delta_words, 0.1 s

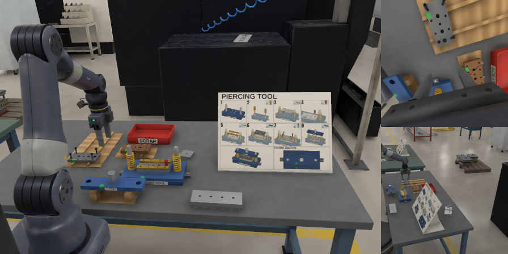R -357 529 1027, 1 100 0, 12 0 99, 61. Base. Camera 650, -2 43 90, 100 4 0

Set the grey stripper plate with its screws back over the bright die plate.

R left 51 down 16 away 16 tipaway 0 open 17 B500500500
